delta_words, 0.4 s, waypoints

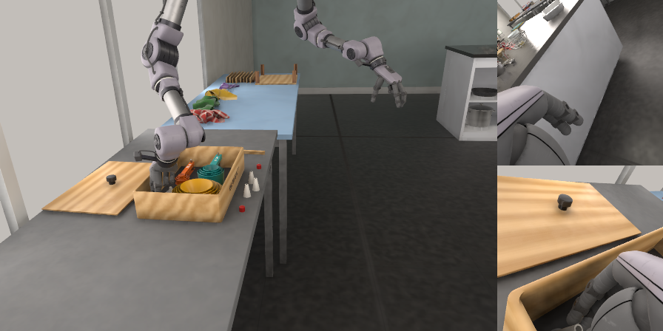R -297 522 1036, -12 98 -15, -35 10 93, 8, tips 15 34 125, 21 58 126, 5 56 126, -12 42 59, -27 39 54. L 521 362 1470, -1 100 0, -65 0 76, 96, tips 15 10 123, 26 -104 125, 5 -104 125, -11 -40 66, -27 -38 59. Base. Camera 573, -1 38 92, 100 4 0

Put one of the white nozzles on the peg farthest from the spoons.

R right 1 up 9 open 11t500494500i501507500m500510500r500499502l500500502 Lt500500500i500500500m500501500r500500500l500500500 B500500500
